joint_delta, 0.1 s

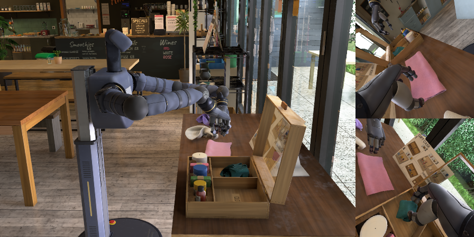R joints 105 61 -102 106 86 -53 18, 562 -238 205, 1 0 -100, 87 50 1, 27, tips 15 26 124, 23 68 125, 6 67 125, -10 40 66, -22 40 59. L joints 70 35 -69 71 108 -75 -67, 584 140 92, 0 -5 -100, 9 100 -5, 56, tips 15 -11 124, 24 -82 125, 6 -83 125, -10 -40 66, -22 -39 59. Torso joints 678. Base. Camera 470 -1740 743, -6 95 -30, 100 6 -2

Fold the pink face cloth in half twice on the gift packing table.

R500499500500500500501499t500500500i500500500m500500500r500500500l500500500 L495500501500500504496501t500500500i500500500m500500500r500500500l500500500 B500500500
